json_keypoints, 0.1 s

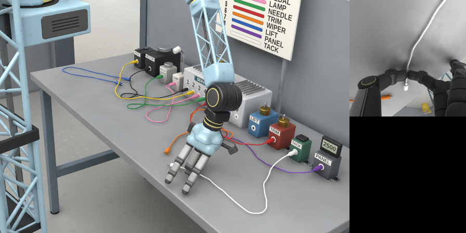R 408 -313 13, -16 22 -96, -95 -29 9, 0, tips 0 -13 158, 30 109 169, 0 8 160, -30 111 167. Camera -596 -1159 866, 65 61 -45, 70 -72 4
{"arm": {"points": [427.0, -339.9, 128.1, 417.8, -310.2, 11.8, 398.8, -316.0, 13.5], "thumb": [0.0, -12.7, 157.5], "index": [30.3, 109.3, 168.7], "middle": [0.0, 7.5, 160.4], "ring": [-30.3, 111.5, 167.1]}}

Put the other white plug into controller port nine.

{"arm": {"points": [427.0, -339.8, 128.1, 428.3, -306.9, 10.8, 388.4, -319.0, 14.4], "thumb": [0.0, -24.7, 159.5], "index": [30.3, 124.3, 156.7], "middle": [0.0, 22.5, 160.3], "ring": [-30.3, 124.4, 157.1]}}
